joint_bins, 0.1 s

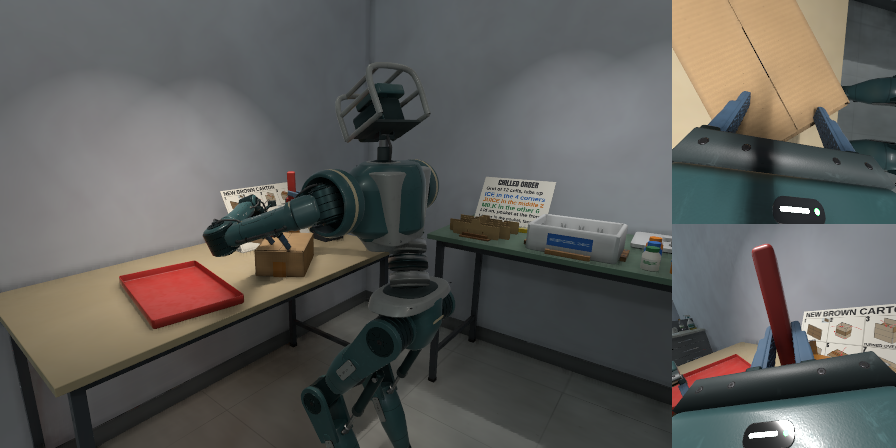R joints 30 37 -27 96 133 -10 -87, 621 -177 273, 78 57 28, 57 -82 6, 22. L joints 66 35 -69 96 -87 69 -40, 470 32 120, -3 -59 -81, -100 6 0, 89. Torso joints 357. Base. Camera -641 993 552, 63 -74 -24, -76 -65 0

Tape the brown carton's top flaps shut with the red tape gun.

132 132 124 130 128 131 132 0 128 128 128 128 128 128 128 208 128 128 128 128
